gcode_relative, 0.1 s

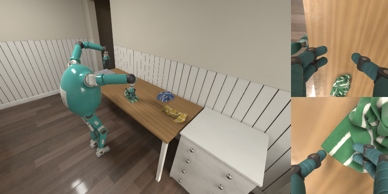R 433 -266 848, 0 0 -100, 85 52 0, 49, tips 0 -33 146, 12 32 147, -12 33 147. L 458 296 1106, 1 -1 -100, 100 -1 1, 45, tips 0 31 146, 12 -30 147, -12 -30 147. Base. Camera -407 -1263 1666, 63 58 -52, 70 -72 5

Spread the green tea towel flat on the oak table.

T1 G91 G1 X-1.8 Y-1.1 Z-1.2 A0.0 B0.0 C0.0 S49.7
